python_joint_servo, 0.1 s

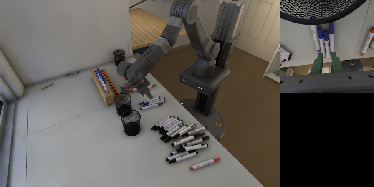R joints 2 53 60 11 95 19, 575 -44 885, -46 20 -87, -40 -92 0, 20. Torso joints 398. Base. Camera 1084 435 1503, -51 -56 -65, -71 70 -4
arm.servo_j([0.041, 0.919, 1.055, 0.185, 1.658, 0.339])
arm.gripper.move(0.020)
torso.move(0.398)
base.move(0.000, 0.000, 0.000)

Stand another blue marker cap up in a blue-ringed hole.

arm.servo_j([0.037, 0.907, 1.081, 0.186, 1.643, 0.340])
